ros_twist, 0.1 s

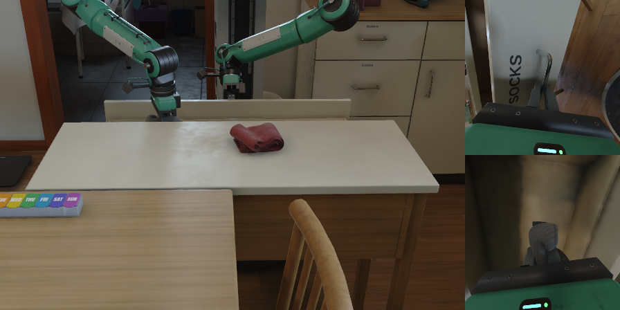R 477 -286 718, -1 0 -100, -98 -20 1, 18. L 359 -85 699, 72 -4 -69, -69 5 -72, 10. Base. Camera 1827 -264 1377, -87 11 -48, 12 99 1

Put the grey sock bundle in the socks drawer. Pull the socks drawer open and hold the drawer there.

right_twist: {linear: {x: 0.006, y: -0.004, z: -0.203}, angular: {x: 0.00, y: 0.00, z: 0.00}}
right_gripper: {position: 0.009}
left_twist: {linear: {x: 0.000, y: 0.000, z: 0.000}, angular: {x: 0.00, y: 0.00, z: 0.00}}
left_gripper: {position: 0.000}
cmd_vel: {linear: {x: 0.000, y: 0.000}, angular: {z: 0.00}}
